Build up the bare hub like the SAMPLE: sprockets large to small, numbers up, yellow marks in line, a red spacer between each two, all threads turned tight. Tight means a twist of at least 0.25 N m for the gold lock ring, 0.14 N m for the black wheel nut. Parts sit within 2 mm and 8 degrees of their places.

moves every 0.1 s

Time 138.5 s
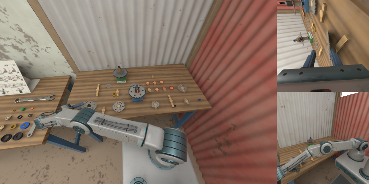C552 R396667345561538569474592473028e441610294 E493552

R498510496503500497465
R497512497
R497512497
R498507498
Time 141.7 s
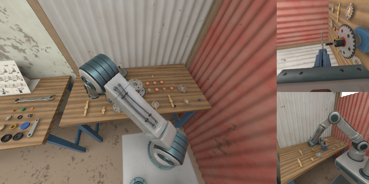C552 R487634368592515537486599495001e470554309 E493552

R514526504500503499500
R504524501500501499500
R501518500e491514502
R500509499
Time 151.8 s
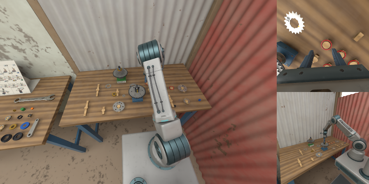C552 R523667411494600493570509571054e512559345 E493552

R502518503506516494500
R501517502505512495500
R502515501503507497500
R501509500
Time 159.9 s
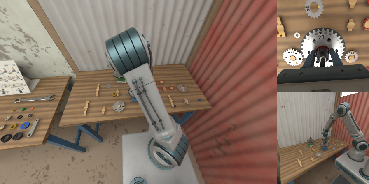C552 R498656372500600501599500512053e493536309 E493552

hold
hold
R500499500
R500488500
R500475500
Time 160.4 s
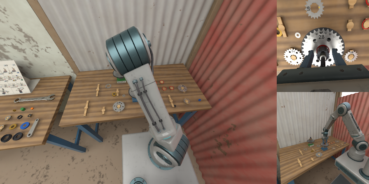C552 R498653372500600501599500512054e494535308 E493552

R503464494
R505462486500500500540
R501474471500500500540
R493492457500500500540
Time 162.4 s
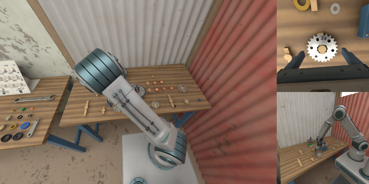C552 R461675350500600501599500512110e475545301 E493552

R499502501499506500500
R499504501499513500500
R499506501499516500500e490508498
R499507501500514500500
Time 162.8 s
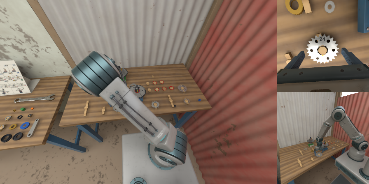C552 R461677350500600499600500495110e472547301 E493552

R499509501500508500500
R500508501
R501505500
hold
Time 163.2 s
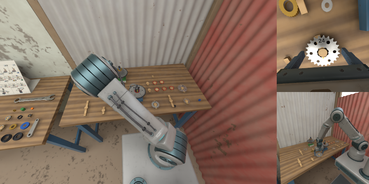C552 R461679351500600499600500491110e470549301 E493552

hold
R500500500
R500500500500501500477
hold
R500500500500500500500
hold
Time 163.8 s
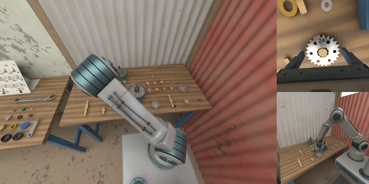C552 R461679350500600499600500490110e470549302 E493552

hold
hold
R500498500
R500487500
R501474501500499499500
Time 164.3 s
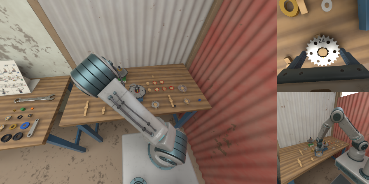C552 R461678350500600499600500490100e471548300 E493552

R505460503500497499500
R508452504500496498500
R513449508500496498500
R518450511500495498500
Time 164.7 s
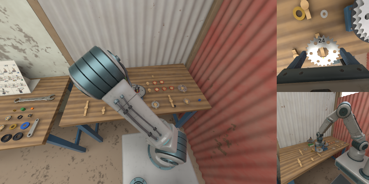C552 R464659352502600499600498495100e479538293 E493552

R524454515500495498500e524481490
R529458518500495498500
R534464520500495498500
R539469523500495498500
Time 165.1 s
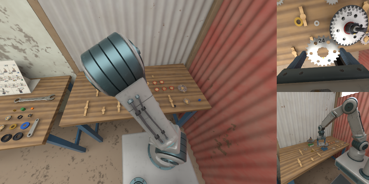C552 R476642359504600500600496503100e489531291 E493552

R543477525500495497500
R544485526501495497500
R540498525501495498500
R535511521500496498500
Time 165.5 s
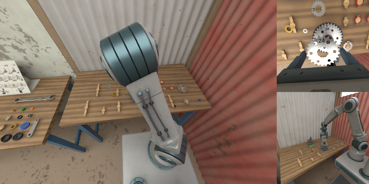C552 R493635369507600501599493510100e496529296 E493552

R521523513e491511519
R507529505e487512515
R500526500e489510511
R500519499e494507508
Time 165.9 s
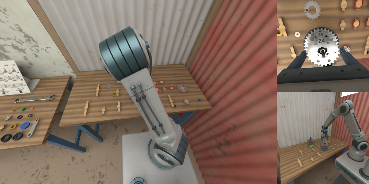C552 R498646372509600500599491512100e492534303 E493552

R500509500e497503504
R500503500e499501501
Re500499499
hold
hold
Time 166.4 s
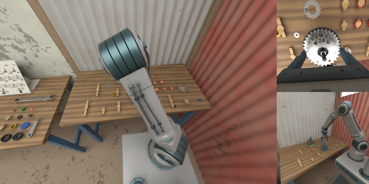C552 R498648372509600501599491512100e491535304 E493552

R500501498500499499500
R499501497
R499501497
R501501499
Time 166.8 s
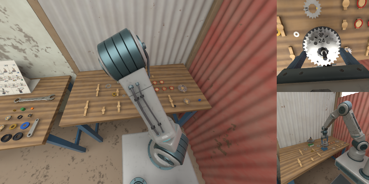C552 R498648372510600501599490512100e491535303 E493552

R503501500
R504501501
R504501502500500499500
hold
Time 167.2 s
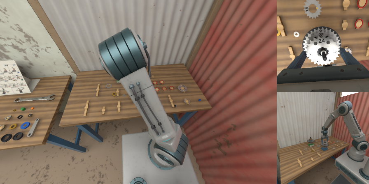C552 R499649372509600501599491513100e491535304 E493552

R503501502500500500500
R502501502500500501500
R503501502500500503500
R501501502500500504500
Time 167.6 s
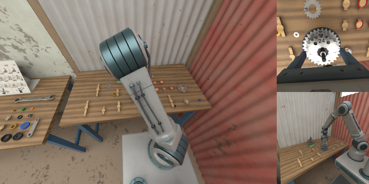C552 R499649372507600501599493513100e492535305 E493552

R501501501500500505500
R501502501499500506500
R501504501
R501505500
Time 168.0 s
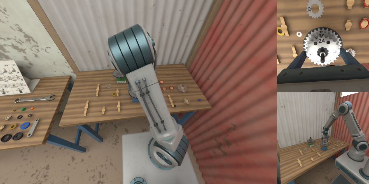C552 R498650372499600499599501513100e496534307 E493552

R501507500
R501507500
R501506500
R501505500
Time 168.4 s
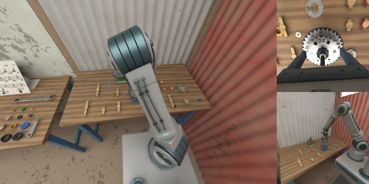C552 R498653372500600500599500513100e495535308 E493552

R501506500
R501506499
R500506499
R500504499
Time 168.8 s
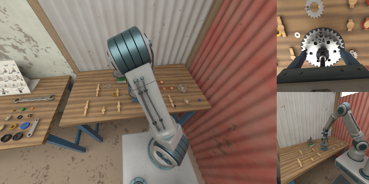C552 R498655372500600500599500513100e494536309 E493552

hold
hold
R500501500500500500510
hold
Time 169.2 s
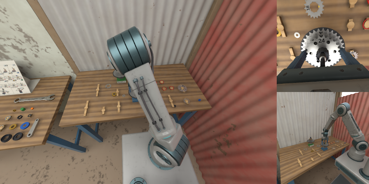C552 R498655372500600500599500513104e494536309 E493552

hold
hold
R501498500
R500488500
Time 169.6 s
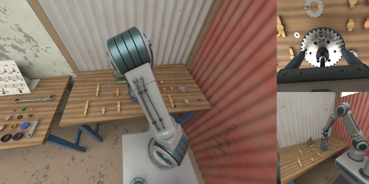C552 R499655372500600500599500513110e494536309 E493552

R500475501
R500465505
R502464513500500500460e506493490
R508475528500500500460e501503507
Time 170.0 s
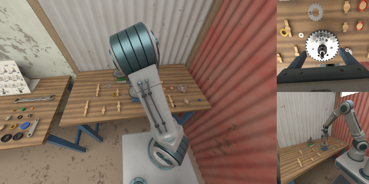C552 R499641376500600500599500513083e497532305 E493552

R517491539500500500460e498512525
R527505542500500500484e501517535
R534512538e505519536
R538517531
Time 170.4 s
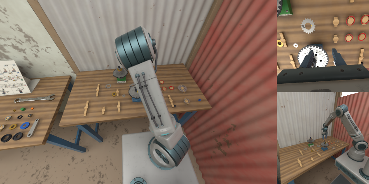C552 R511643392500600500599500513054e498538317 E493552

R540521527
R541524522
R542527517
R541530510
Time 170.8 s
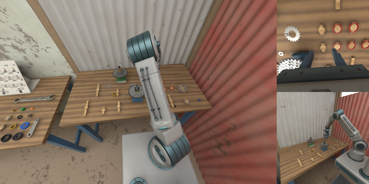C552 R528654400500600500599500513054e504546330 E493552

R540532504
R535533497e514514520
R529532490
R520528484
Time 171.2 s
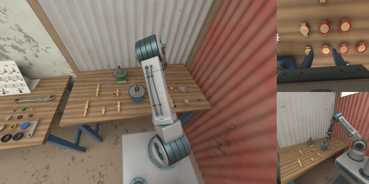C552 R541668398500600500599500513054e510552338 E493552

R513522482
R506517486500501500500
R502514492
R501508497
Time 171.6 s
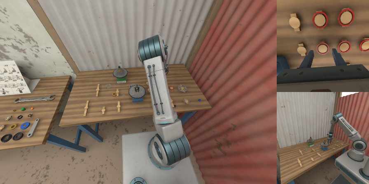C552 R544675393500600500599500512054e513553340 E493552

hold
hold
hold
hold
R499505502
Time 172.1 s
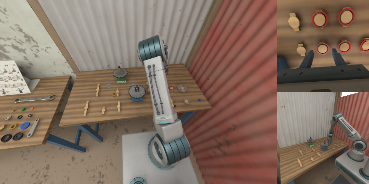C552 R543675393500600500599500512054e513553340 E493552

R498510504500499500500
R499512504
R500509502
R501505500
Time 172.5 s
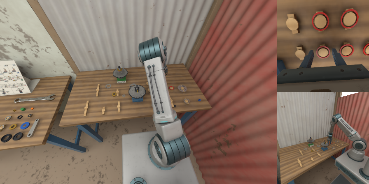C552 R543679394500600500599500513054e514556343 E493552

hold
R500500500
hold
R500500499500500500475
hold
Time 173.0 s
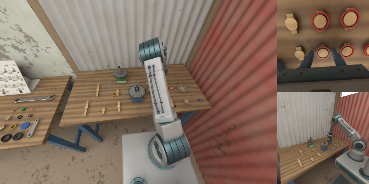C552 R543679394500600500599500513049e514556343 E493552

hold
hold
R500498500
R500488500
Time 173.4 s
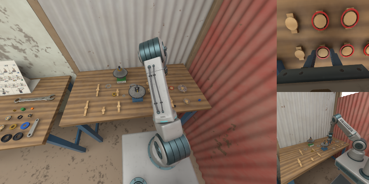C552 R543679394500600500599500513040e514556343 E493552

R499475499500501499500
R496462497
R492454496500500498500e487477474
R488452494e485476470
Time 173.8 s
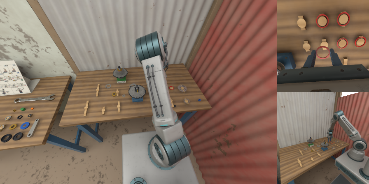C552 R541662393502600501599498512040e511548335 E493552

R482453491500500498500
R476456488500500498500
R471460486500500498500
R466466484500500498500
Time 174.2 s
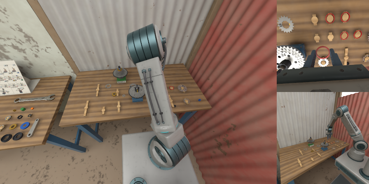C552 R530645388504600501599496512040e505538321 E493552

R463470482
R460475480500500498500
R458480479
R455487479500500498500e487492471
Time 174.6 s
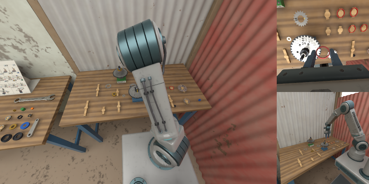C552 R514635380506600501599493512040e501531307 E493552

R455493479e486495475
R460504481500500499500
R469515484500500499500
R482524491
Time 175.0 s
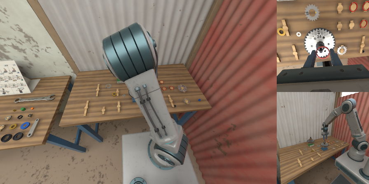C552 R499638373509600501599491512040e495531299 E493552

R494528497
R500525500
R501518501
R500509500
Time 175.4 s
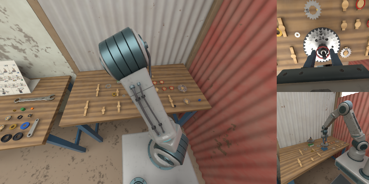C552 R498647372509600501599491512040e492534303 E493552

hold
hold
hold
R500500500
R500502500499500498500
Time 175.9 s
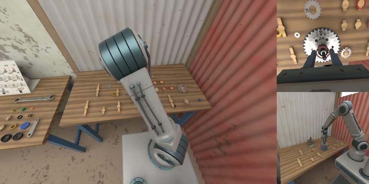C552 R498648372509600501599491512040e492534303 E493552

R500504500499499496500
R501503500500499496500
R503501500500500499500
R504501500500500502500
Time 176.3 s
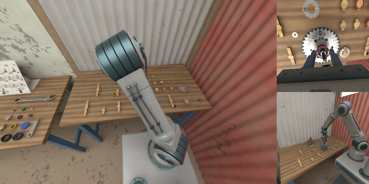C552 R499649373512599501598488513040e490536304 E493552

R502501500500500504500
R502502500499501505500
R502503500499501506500
R501503500499500506500
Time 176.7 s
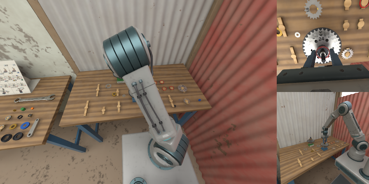C552 R499649372504600500599496512040e493534305 E493552

R500502499499500504500
R500503499499500502500
R500505500
R500506500
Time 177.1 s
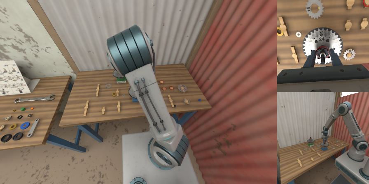C552 R498651372501600499599499513040e495534307 E493552

R501506500
R500506499
R500506499
R500506500
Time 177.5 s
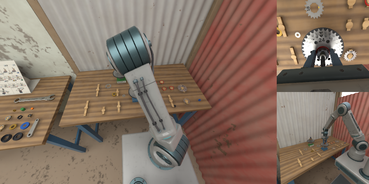C552 R498653372501600499599499513040e494535308 E493552

R500506500
R500505500
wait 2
R500500500
hold
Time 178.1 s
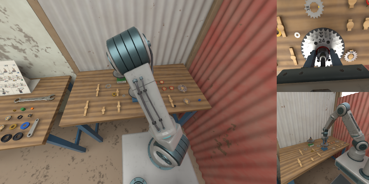C552 R498655372501600499599499513040e494536309 E493552

hold
hold
R500500500500500500514
hold
hold
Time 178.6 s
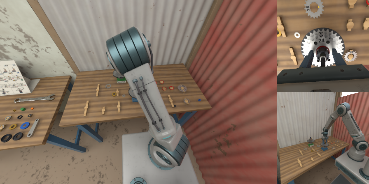C552 R498655372501600499599499512054e494536309 E493552

hold
R500499500
R500489500
R501477501
R504467506500501500500
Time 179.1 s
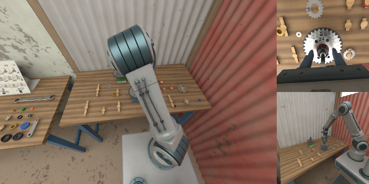C552 R499648373501600499599499512054e495534307 E493552

R508465514500502500540
R520476524500504500540
R534490530500506500532
R544500531500508500500
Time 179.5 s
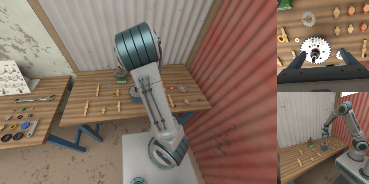C552 R509640383500600499600500506101e499533309 E493552

R547504528500508500500e508512528
R549506523500507500500e509512527
R550508521500507500500e513512527
R551509519501507500500e516512527
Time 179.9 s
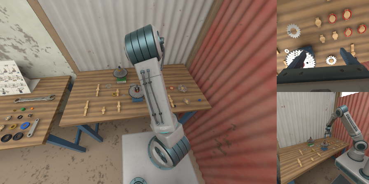C552 R529643392500600499600500495101e504538320 E493552

R551511517501507500500e517514527
R551511516500507500500
R551512515500507500500
R551513514501507500500
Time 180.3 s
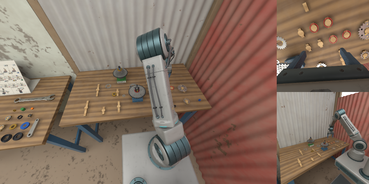C552 R550648399500600499599500485101e512544332 E493552

R551514512501507500500
R551515510500507500500
R552516509500507500500e525521523
R551517508500508500500
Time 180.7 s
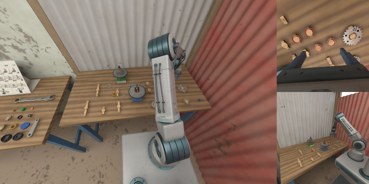C552 R571654403499600499597500475101e523552341 E493552

R551518506501508500500
R551519503501507500500
R550521500501507500500
R545523497500507499500
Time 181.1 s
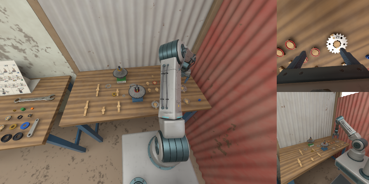C552 R592662404499600500593501465101e536561349 E493552

R540525493500507499500
R530524487500505500500e518515507
R520522483501504500500
R508518486501503500500
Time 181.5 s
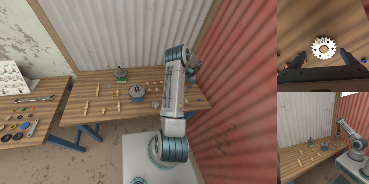C552 R603672398500600500591500458101e544567352 E493552

R502514491500502500500
R500509497
R500503499
hold
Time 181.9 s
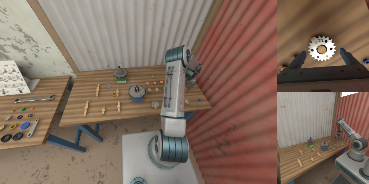C552 R603675397499600500590500457101e546569352 E493552

hold
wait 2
R499505502
R498510504500501499500
R499512504
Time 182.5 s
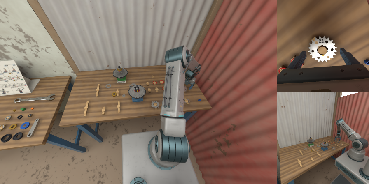C552 R603677398500600500590500456101e545570353 E493552

R499509502
R500505500
hold
hold
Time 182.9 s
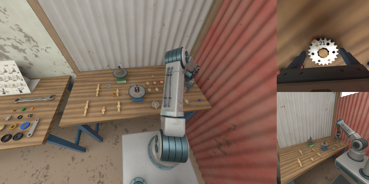C552 R603679398500600500590499456101e546571354 E493552

hold
R501500499
R501500498500499501474
hold
hold
